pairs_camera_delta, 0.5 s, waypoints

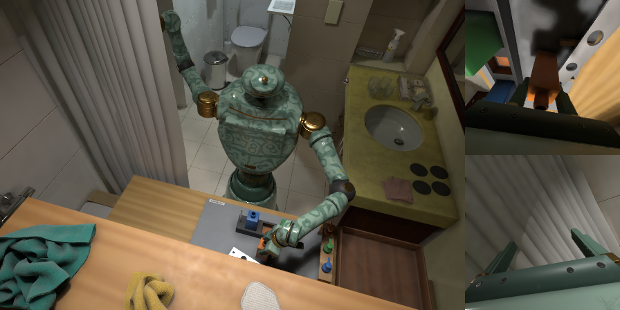R -411 -491 1112, -70 43 -57, -70 -26 66, 110. L 128 369 1146, -36 48 80, -42 68 -60, 48. Base. Camera 1213, 2 -65 -76

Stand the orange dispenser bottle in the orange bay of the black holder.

R: position x=+0 y=+0 z=+0 | L: position x=+1 y=-31 z=-33 rotation rx=-0.1 ry=+2.1 rz=+2.4 grip=-5
